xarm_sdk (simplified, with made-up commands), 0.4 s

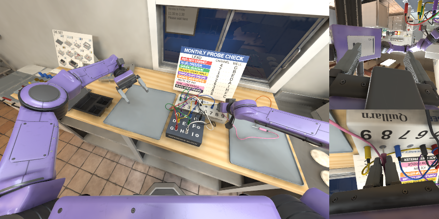R 550 -331 90, 70 -3 -71, 4 100 0, 12. L 511 130 220, -72 -61 -33, 60 -79 14, 94. Base. Head 0 52. Camera 126 0 594, 62 0 -78, 0 -100 0
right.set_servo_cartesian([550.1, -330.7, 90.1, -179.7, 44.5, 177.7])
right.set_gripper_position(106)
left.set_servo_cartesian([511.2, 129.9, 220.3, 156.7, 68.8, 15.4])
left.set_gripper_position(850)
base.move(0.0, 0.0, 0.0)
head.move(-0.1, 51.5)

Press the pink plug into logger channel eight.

right.set_servo_cartesian([550.2, -331.3, 79.4, -179.7, 44.5, 177.7])
right.set_gripper_position(0)
left.set_servo_cartesian([511.0, 129.7, 220.4, 156.7, 68.8, 15.4])
head.move(-0.1, 51.4)
